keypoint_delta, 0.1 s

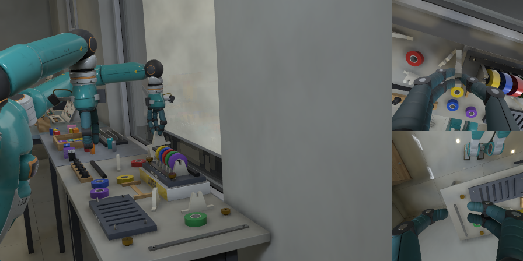R -260 224 1063, 0 100 0, -15 0 99, 31, tips 0 -25 130, 12 24 131, -12 24 131. L -163 321 1744, 0 100 0, 57 0 -82, 6, tips 0 12 145, 12 -11 147, -12 -10 146. Base. Camera 487, -1 18 98, 100 6 0

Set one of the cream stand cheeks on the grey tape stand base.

R500500500500500505501500494t500504500i500496500m500496500 L500488494496500504503500495t500480490i500518491m500515493
